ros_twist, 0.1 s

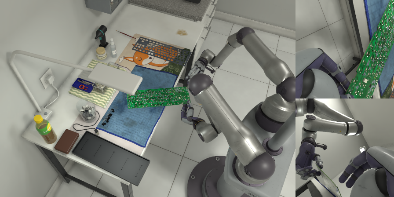R 483 -190 2, 20 89 -40, -28 45 85, 33, tips 16 26 137, 25 76 138, 5 76 138, -14 78 134. L 427 -44 1, 50 -87 5, -46 -21 86, 5, tips 17 -40 137, 23 -60 138, 5 -61 137, -12 -56 134. Camera 177 759 1193, 31 -49 -81, -85 -53 0

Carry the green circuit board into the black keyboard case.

right_twist: {linear: {x: 0.000, y: -0.001, z: 0.000}, angular: {x: 0.00, y: 0.00, z: 0.00}}
right_gripper: {position: 0.034}
right_thumb: {thumb_x: 0.000, thumb_y: 0.000, thumb_z: 0.000}
right_index: {index_x: 0.000, index_y: 0.000, index_z: 0.000}
right_middle: {middle_x: 0.000, middle_y: 0.000, middle_z: 0.000}
right_ring: {ring_x: 0.000, ring_y: 0.000, ring_z: 0.000}
left_twist: {linear: {x: 0.000, y: -0.001, z: 0.000}, angular: {x: 0.00, y: 0.00, z: 0.00}}
left_gripper: {position: 0.000}
left_thumb: {thumb_x: -0.001, thumb_y: -0.023, thumb_z: 0.000}
left_index: {index_x: 0.000, index_y: 0.008, index_z: -0.010}
left_middle: {middle_x: 0.000, middle_y: 0.000, middle_z: 0.000}
left_ring: {ring_x: 0.000, ring_y: 0.000, ring_z: 0.000}
